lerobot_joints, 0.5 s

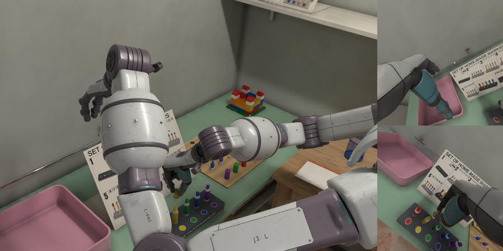R joints 62 14 -69 103 19 -91 64, 630 150 186, -2 -1 -100, 99 12 -2, 0, tips 22 42 153, 24 70 155, 9 55 79. L joints 67 44 -28 103 47 -96 29, 752 317 464, 0 0 -100, -100 0 0, 119, tips 22 14 152, 30 -130 154, 6 -130 154. Torso joints 541. Base. Camera 22 889 1050, 52 -67 -54, -77 -64 6
{"right_j1.pos": 62.1, "right_j2.pos": 14.2, "right_j3.pos": -68.7, "right_j4.pos": 103.4, "right_j5.pos": 18.8, "right_j6.pos": -91.3, "right_j7.pos": 64.2, "right_grip.pos": 0, "right_thumb_x.pos": 21.6, "right_thumb_y.pos": 42.0, "right_thumb_z.pos": 152.8, "right_index_x.pos": 24.4, "right_index_y.pos": 69.8, "right_index_z.pos": 154.9, "right_middle_x.pos": 8.6, "right_middle_y.pos": 55.3, "right_middle_z.pos": 78.9, "left_j1.pos": 67.0, "left_j2.pos": 43.9, "left_j3.pos": -27.9, "left_j4.pos": 103.5, "left_j5.pos": 46.6, "left_j6.pos": -96.4, "left_j7.pos": 29.4, "left_grip.pos": 100, "left_thumb_x.pos": 21.5, "left_thumb_y.pos": 13.6, "left_thumb_z.pos": 151.9, "left_index_x.pos": 29.9, "left_index_y.pos": -129.6, "left_index_z.pos": 153.6, "left_middle_x.pos": 5.8, "left_middle_y.pos": -130.1, "left_middle_z.pos": 154.5, "t1.pos": 541.0, "forward.pos": 0.0, "left.pos": 0.0, "turn_left.pos": 0.0}

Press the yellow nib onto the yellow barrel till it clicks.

{"right_j1.pos": 61.7, "right_j2.pos": 13.8, "right_j3.pos": -68.9, "right_j4.pos": 103.0, "right_j5.pos": 18.0, "right_j6.pos": -90.8, "right_j7.pos": 64.5, "right_grip.pos": 0, "right_thumb_x.pos": 23.6, "right_thumb_y.pos": 53.9, "right_thumb_z.pos": 149.6, "right_index_x.pos": 26.4, "right_index_y.pos": 57.8, "right_index_z.pos": 150.9, "right_middle_x.pos": 8.6, "right_middle_y.pos": 55.3, "right_middle_z.pos": 78.9, "left_j1.pos": 66.9, "left_j2.pos": 43.9, "left_j3.pos": -27.8, "left_j4.pos": 103.5, "left_j5.pos": 46.7, "left_j6.pos": -96.4, "left_j7.pos": 29.4, "left_grip.pos": 100, "left_thumb_x.pos": 21.5, "left_thumb_y.pos": 13.6, "left_thumb_z.pos": 151.9, "left_index_x.pos": 29.9, "left_index_y.pos": -129.6, "left_index_z.pos": 153.6, "left_middle_x.pos": 5.8, "left_middle_y.pos": -130.1, "left_middle_z.pos": 154.5, "t1.pos": 541.1, "forward.pos": 0.1, "left.pos": -0.1, "turn_left.pos": 0.0}
